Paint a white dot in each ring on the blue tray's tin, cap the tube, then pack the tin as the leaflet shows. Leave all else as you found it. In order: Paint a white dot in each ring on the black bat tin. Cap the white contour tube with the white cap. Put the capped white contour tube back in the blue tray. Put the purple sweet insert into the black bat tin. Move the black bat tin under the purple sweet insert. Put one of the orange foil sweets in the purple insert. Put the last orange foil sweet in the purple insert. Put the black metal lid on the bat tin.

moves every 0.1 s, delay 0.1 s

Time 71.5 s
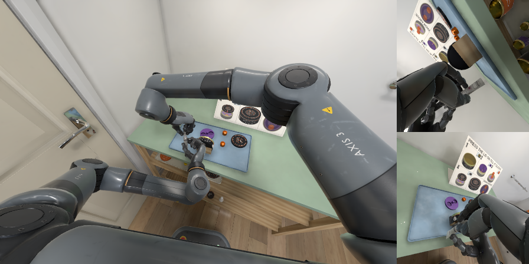C549 R483610344501600497582501558004t517536623i524555624m506558624r486543556e542537303 L487625339436506576423495436014t517471624i525440625m506441624r487458558e414600290

R500503500
R500503500
R500499499
L500499500
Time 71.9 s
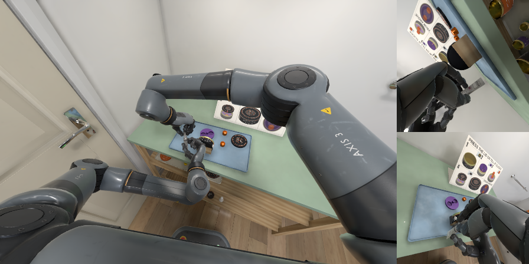C549 R483610344501600497582501558004t517536623i524555624m506557623r486543556e542537303 L487625339436506576423495436014t517471624i525440625m506441624r487458558e414600290

hold
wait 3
R500499500
R500498500
hold
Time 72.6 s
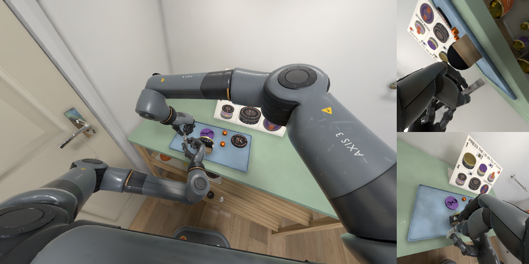C549 R483610344501600497582501558004t517536623i524555624m506558623r486543556e542537303 L487625339436506576423495436014t517471624i525440625m506441624r487458558e414600290

R501498500
Rt500509497m500494498
R500499500
hold
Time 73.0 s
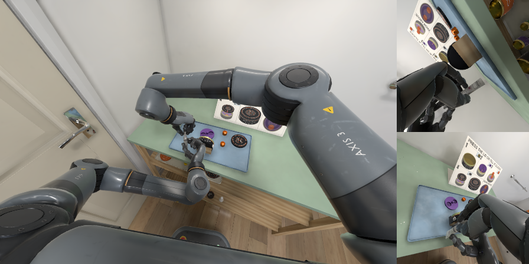C549 R483609344501600497582501558004t517536623i524555624m506558624r486543556e542537303 L487625339436506576423495436014t517471624i525440625m506441624r487458558e414600290

hold
R500499499
R502499498
R502499497501501500500
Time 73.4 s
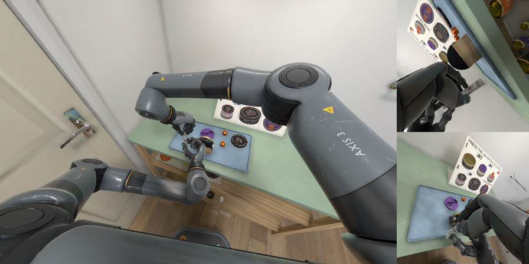C549 R483609344501600497582501558004t517536623i524555624m506558624r486543556e542537303 L487625339436506576423495436014t517471624i525440625m506441624r487458558e414600290

R501500498
R500502500
R500503500
hold
